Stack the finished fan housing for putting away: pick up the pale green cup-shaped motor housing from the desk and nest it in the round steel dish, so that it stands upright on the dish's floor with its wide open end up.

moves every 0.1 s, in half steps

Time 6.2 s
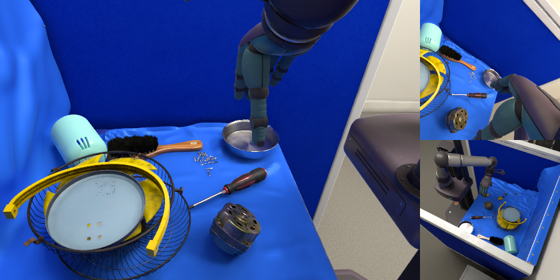C535 R516553340500600500493500600096t515488623i521606624m504606625r487607622l472604602e577471373

R503498501t503498500i500503499m500503500r500503499l499502499
Rt501488495i501508496m500510498r498515494l497505497
Rt500487495i502507497r498515494l496504497
Ri502506497r498515493l495504497
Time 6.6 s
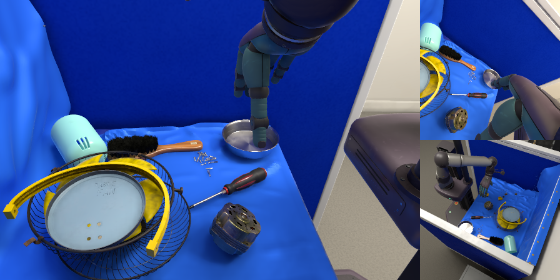C535 R516553340500600500493500600096t516478619i522610623m504615624r486620616l469608600e577471373

Ri501507497r499509495l496504497
Rm500501500l497506495
Rt500498499i500507497l498506495
Ri501506496l498505495
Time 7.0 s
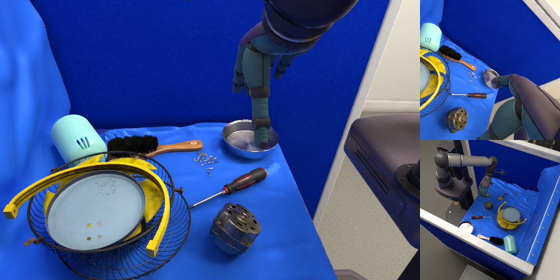C535 R516553340500600500493500600096t516476618i523616620m504617623r485627612l465615594e577471373

Ri501506496l498506494
Ri501506496l498506494
Ri500506496l498507493
Ri500506496
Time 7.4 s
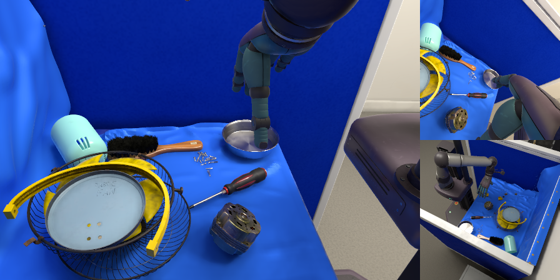C535 R516553340500600500493500600096t516475618i523618618m504617623r485627612l462621588e577471373

Ri500506496
Ri501506496l499502498
Ri501506496
Ri501506496
Ri500506496l500499500
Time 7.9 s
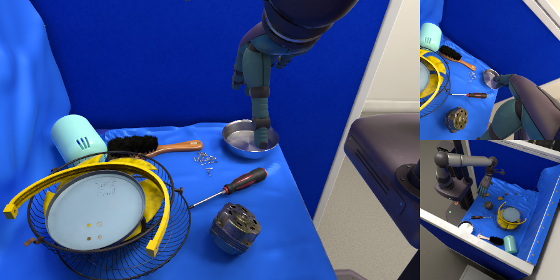C535 R516553340500600500493500600096t516475618i524622616m504617623r485627612l461624584e577471373

Ri500506496l501499501
Ri500506496
hold
hold
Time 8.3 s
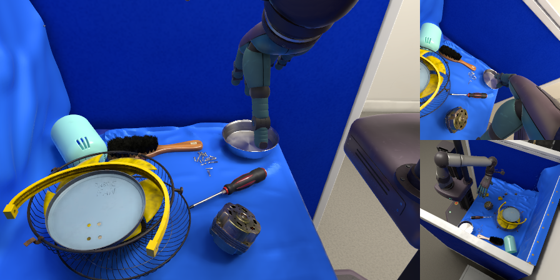C535 R516553340500600500493500600096t516475618i524629612m504617623r485627612l462623585e577471373

R486504512502492503500
R468508524507482507500
R446514539512470511500
R432518549515462514500
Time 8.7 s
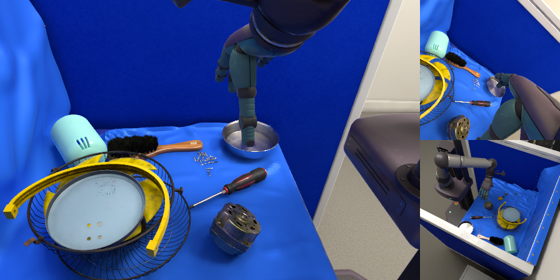C535 R510555344496600504482495598096t516475618i524629612m504617623r485627612l462623585e576471374

R419520555518456517500
R412522559520452518500
R410524563521448517500
R410524563520446515500
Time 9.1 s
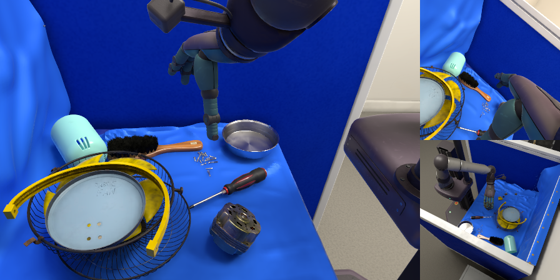C535 R495559354485598512457482588096t516475618i524629612m504617623r485627612l462623585e575472377

R410526563520446515500
R412524562519444514500
R413526561519444514500
R415526560519444511500
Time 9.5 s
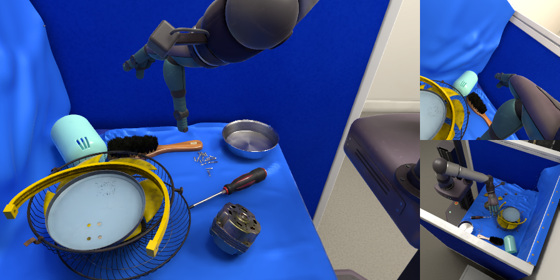C535 R479563365474595517434470568096t516475618i524629612m504617623r485627612l462623585e574474383

R417528559519444511500
R418528558520444508500
R420528557519444507500
R420530557519444504500
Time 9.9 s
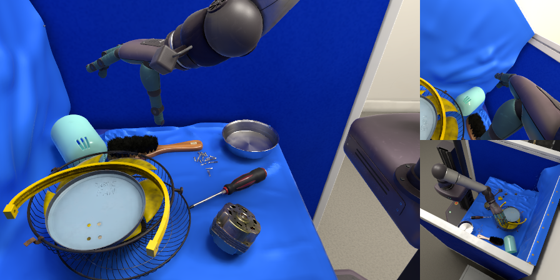C535 R467567373466592518419461544096t516475618i524629612m504617623r485627612l462623585e571478390

R422532555520444501500
R423534554519444499500
R425534553519444497500
R427534552520444494500
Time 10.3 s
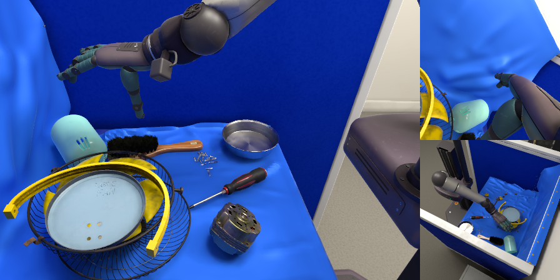C535 R452573383461591516409460508096t516475618i524629612m504617623r485627612l462623585e567486398

R428536551522446490500
R432538549523448487500
R434540545523448484500
R438540540524450482500
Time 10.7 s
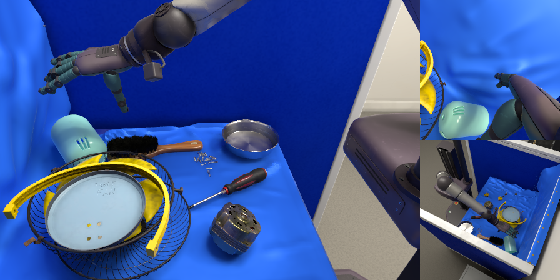C535 R442580391464592516408467479096t516475618i524629612m504617623r485627612l462623585e559492397

R441540535524452479500
R446540531526454475500
R455538526526460475500
R466536521525466476500
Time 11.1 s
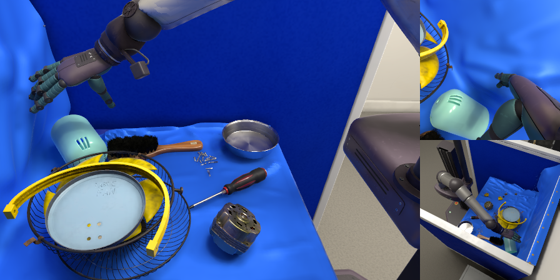C535 R431588397473594521415487449096t516475618i524629612m504617623r485627612l462623585e547501387

R476530514520474479500
R483524511516480484500
R491514504510488490500
R497506502
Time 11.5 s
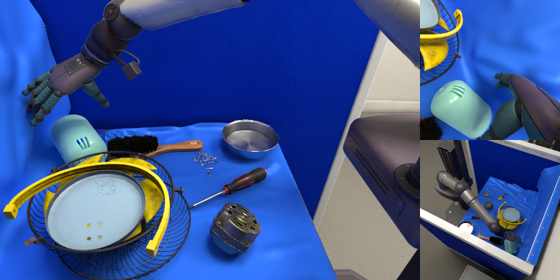C535 R429592399478594526420499440096t516475618i524629612m504617623r485627612l462623585e540511384

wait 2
R503498498500500500500
hold
R500508500499500498500i500502499
R496528505498500497500
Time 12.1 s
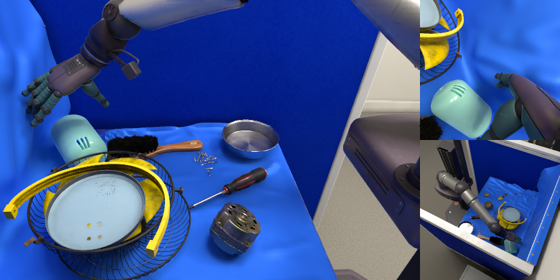C535 R428592399479594527421500439096t516475618i524629611m504617623r485627612l462623585e540512384

R491554511497500495500
R487576516
R485584517496500498500
R487578516
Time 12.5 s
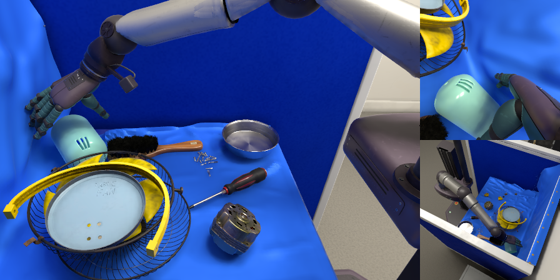C535 R426603401481595525421501439096t516475618i524629611m504617623r485627612l462623585e536522386

R490562514
R493546512
R497530507
hold
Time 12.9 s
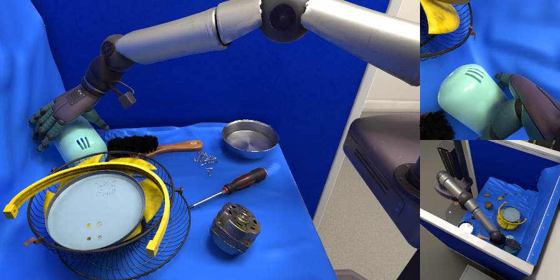C535 R425612404481595524421500439096t516475618i524629611m504617623r485627612l462623585e534532388

hold
hold
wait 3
R502496496
hold
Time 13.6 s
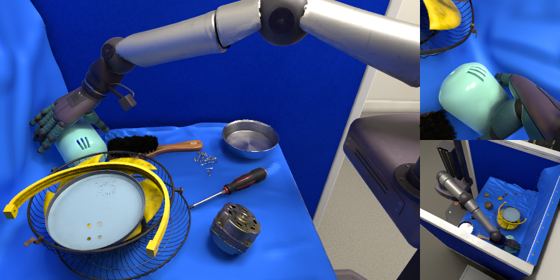C535 R424613404481595524421500439096t516475618i524629611m504617623r485627612l462623585e534533388

hold
R503498498
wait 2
Rt500506503m500495502
Rt498510504
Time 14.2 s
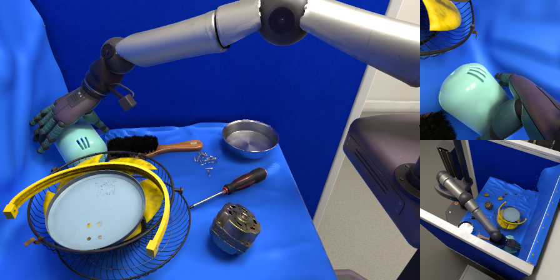C535 R424613404481595524421500439096t516477619i524629611m504615624r485627612l462623585e534533388

Rt496509504m499495502
Rt495512504m498495501
Rt494511503m498495501
Rt496512503m498495501
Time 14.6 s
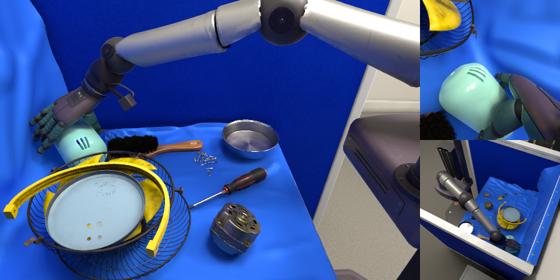C535 R424613404481595524421500439096t510489623i524629611m502609626r485627612l462623585e534533388

Rt498512503m499495501
Rt500510503m500495501
Rt501509502m500495501
Rt501510502
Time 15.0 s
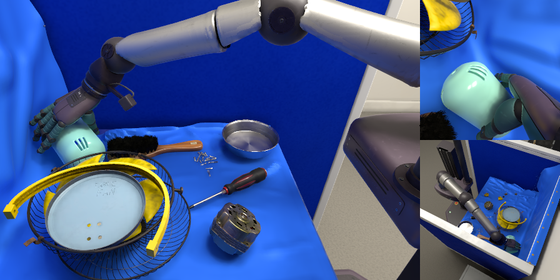C535 R424613404481595524421500439096t509498625i524629611m501607626r485627612l462623585e534533388

Rt501510502
Rm501493501
Rt501507501m501492501
Rm501491501
R503492498t499505501m501493501
R503478498t497505500
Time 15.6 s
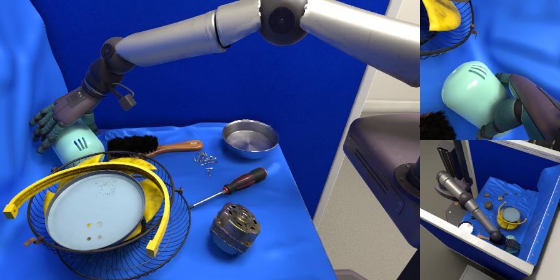C535 R424613404481595524421500439096t510501626i524629611m501608626r485627612l462623585e534533388

R502460499
R502440499m500493501
R504424499t496505500m500492501
R509410499t498505501
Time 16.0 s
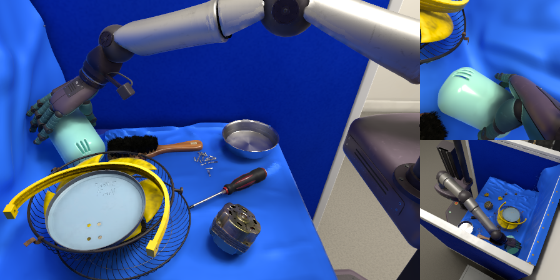C535 R424605404481595524421500439096t507501625i524629611m501607626r485627612l462623585e535528387

R516402502e514440485
R526400502e520430487
R533408502
R534422501
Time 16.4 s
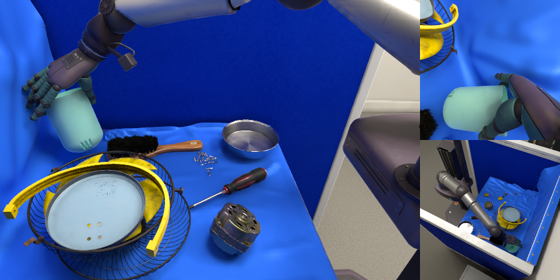C535 R427591404481595525421500439096t506500625i524629611m501607626r485627612l462623585e539516385

R528444503
R517468500
hold
hold
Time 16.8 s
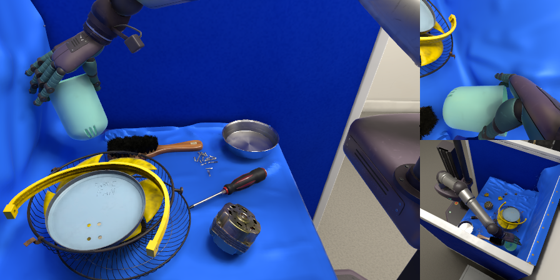C535 R430583405481595525421500439096t506500625i524629611m501607626r485627612l462623585e542509385

hold
hold
hold
R517496515503508501500
R534496533505516504500
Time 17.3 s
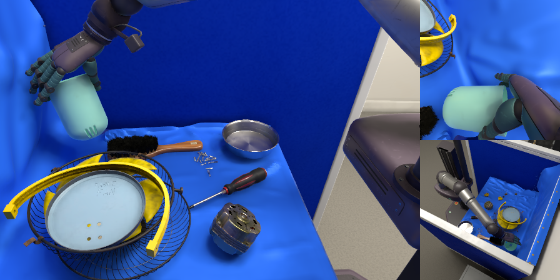C535 R431582405481595525421500439096t506500625i524629611m501607626r485627612l462623585e542509385

R563496547507524507500
R585494551510530508500
R610494544513534508500
R625494539513536508500
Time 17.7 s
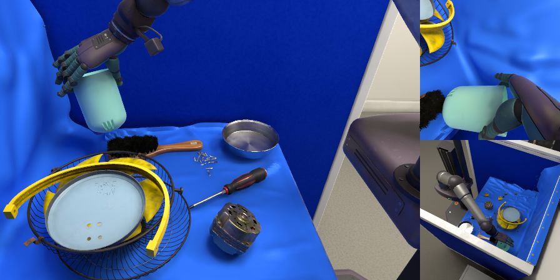C535 R440582412482593531413499451096t506500625i524629611m501607626r485627612l462623585e551495385

R636494526516534509500
R640494518516534509500
R642496510514532507500
R643496505514532507500
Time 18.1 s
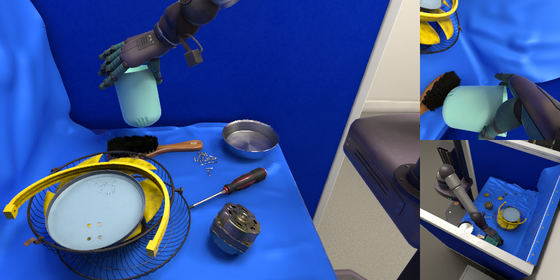C535 R462581417484589542405497469096t506500625i524629611m501607626r485627612l462623585e565480383

R644498502513530505500
R642500496515530504500e572450471
R643502493515530504500e566456470
R643504490515532504500e559462465
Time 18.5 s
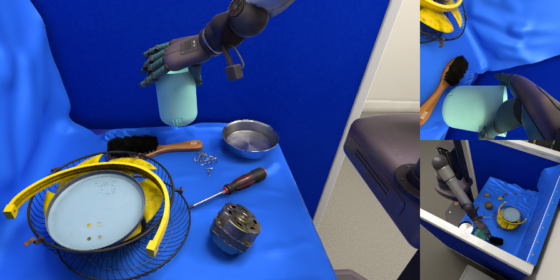C535 R488580417489584553401495488096t506500625i524629611m501607626r485627612l462623585e578471379

R642508489515532504500e552468462
R640510485515532504500e545476463
R639516484515534504500
R635522481515536504500
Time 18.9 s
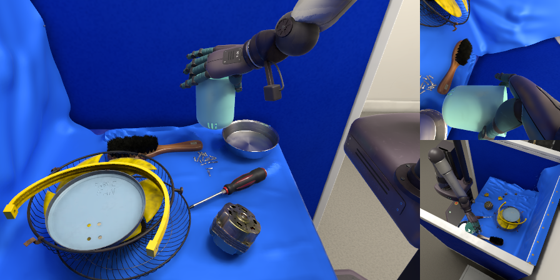C535 R509581416496580560400492503096t506500625i524629611m501607626r485627612l462623585e587466373

R619530483515536504500
R599536486514534503500
R567540488511530502500
R540538492507524500500
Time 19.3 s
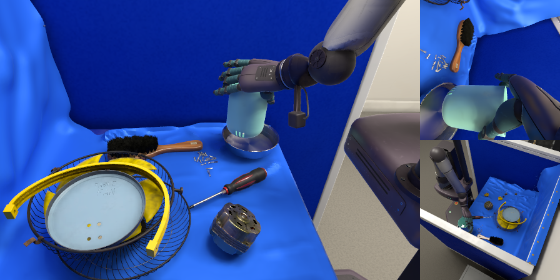C535 R528586413506575566403488522096t506500625i524629611m501607626r485627612l462623585e584467371

R521528495
hold
hold
R502500499500502500500
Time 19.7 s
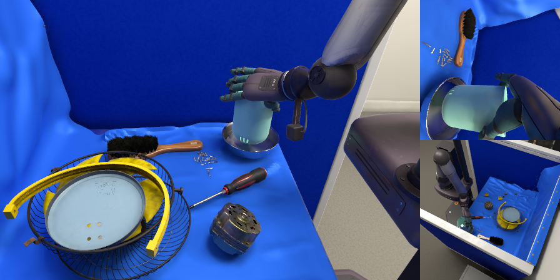C535 R532590413511573567405488530096t506500625i524629611m501607626r485627612l462623585e579469371

hold
hold
hold
R501500502
R502504503
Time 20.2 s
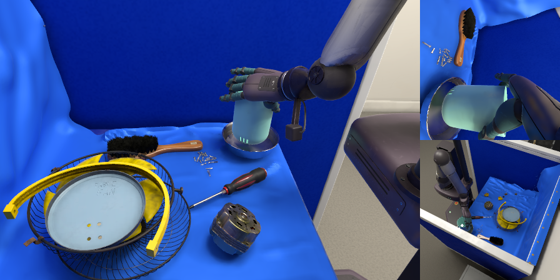C535 R532591413512573567406488530096t506500625i524629611m501607626r485627612l462623585e579469371

R503508505502500499500
R503512505
R503512505
R503512505502500499500
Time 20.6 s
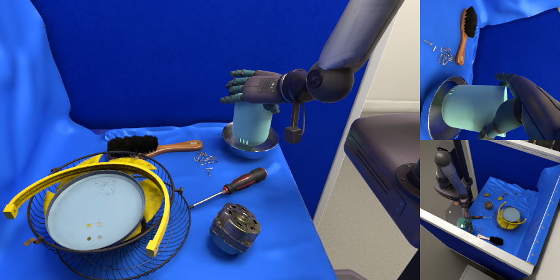C535 R532592413512573567405488530096t506500625i524629611m501607626r485627612l462623585e577471372

R503512505
R502512503
R501512502
R503512501
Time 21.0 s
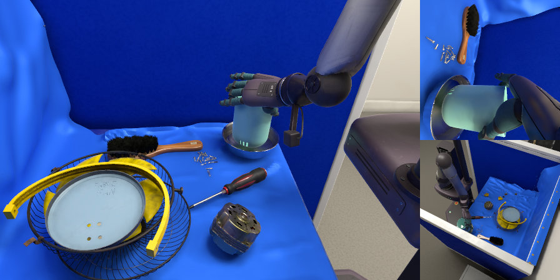C535 R532595414513573568405489530096t506500625i524629611m501607626r485627612l462623585e574472373

R502512499
R502512499
R502498499
hold
